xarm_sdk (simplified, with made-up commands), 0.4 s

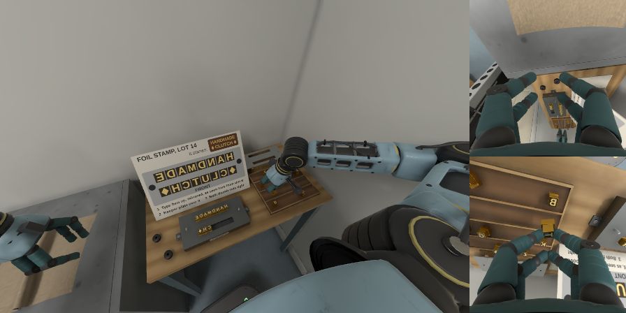R 371 -334 937, 22 2 -97, -10 99 0, 8, tips 18 -11 130, 19 14 131, -19 5 127, -19 -5 128. L 421 263 1019, -8 -28 -96, 96 -27 0, 33, tips 19 25 131, 19 -24 131, -19 -24 131, -19 24 131. Base. Head -28 45. Camera 124 -39 1453, 62 -34 -71, -48 -88 0
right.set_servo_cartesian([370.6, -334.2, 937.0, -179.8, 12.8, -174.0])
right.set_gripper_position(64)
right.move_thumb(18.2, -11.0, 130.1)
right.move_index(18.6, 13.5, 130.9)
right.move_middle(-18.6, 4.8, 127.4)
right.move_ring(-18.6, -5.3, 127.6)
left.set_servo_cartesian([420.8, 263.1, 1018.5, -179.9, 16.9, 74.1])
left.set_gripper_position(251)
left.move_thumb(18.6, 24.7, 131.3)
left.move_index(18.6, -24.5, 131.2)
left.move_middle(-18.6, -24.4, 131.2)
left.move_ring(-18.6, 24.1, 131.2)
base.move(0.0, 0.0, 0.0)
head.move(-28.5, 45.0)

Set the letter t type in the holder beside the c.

right.set_servo_cartesian([366.5, -251.0, 936.8, -180.0, 10.6, -215.0])
right.set_gripper_position(0)
right.move_thumb(18.2, 8.9, 120.1)
right.move_index(18.6, -18.0, 111.9)
right.move_middle(-18.6, -16.3, 114.1)
right.move_ring(-18.6, 15.9, 114.3)
left.set_servo_cartesian([420.7, 263.2, 1018.6, -180.0, 17.0, 74.1])
left.move_thumb(18.6, 24.1, 130.9)
left.move_index(18.6, -24.0, 131.5)
left.move_middle(-18.6, -24.0, 131.5)
left.move_ring(-18.6, 24.1, 131.4)
base.move(0.0, 0.1, 0.0)
